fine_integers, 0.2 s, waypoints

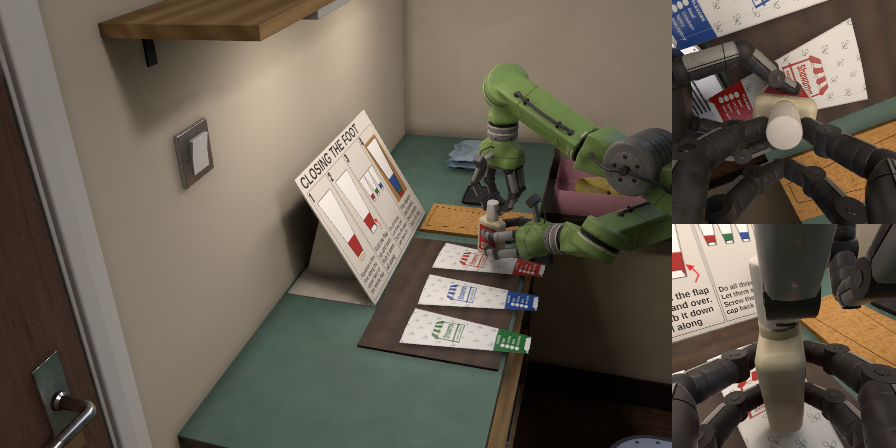R 512 -72 852, 82 -47 -34, -50 -87 0, 22, tips 18 -20 145, 18 18 146, -18 19 146, -18 -19 146. L 508 -91 921, 0 0 -100, 91 -42 0, 17, tips 19 16 145, 18 -16 145, -18 -4 146, -18 5 146. Base. Camera 345 1224 1572, 33 -82 -46, -94 -34 -6
51248,-7153,85211,22698,-6061,15984,2161,1781,-1965,14545,1842,1796,14572,-1842,1884,14589,-1842,-1881,14589,50817,-9093,92089,26489,16827,52,1669,1862,1619,14538,1842,-1649,14532,-1842,-434,14570,-1842,531,14564,0,0,0

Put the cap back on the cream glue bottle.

51216,-7129,85275,22717,-6076,15983,774,1771,78,13640,1942,-1258,13080,-1742,-1219,13089,-1742,1217,13087,49820,-8062,92143,30735,6444,137,299,1881,-342,13590,2042,1151,13128,-1842,2535,12670,-1842,-2470,12602,1,-73,-1
